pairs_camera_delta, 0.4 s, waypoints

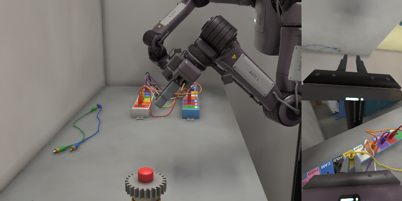R 162 -55 1541, 63 76 -17, -52 25 -82, 13. L 25 -1 857, -63 73 27, -9 28 -96, 27. Base. Camera 437, -1 -96 -28

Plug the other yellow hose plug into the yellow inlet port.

R: position x=-1 y=+5 z=+2 rotation rx=+0.3 ry=-4.4 rz=-0.5 grip=-13 | L: position x=-1 y=+0 z=+1 rotation rx=+0.0 ry=+0.0 rz=-0.1 | base forward=+0 left=+0 turn_left=+0.0
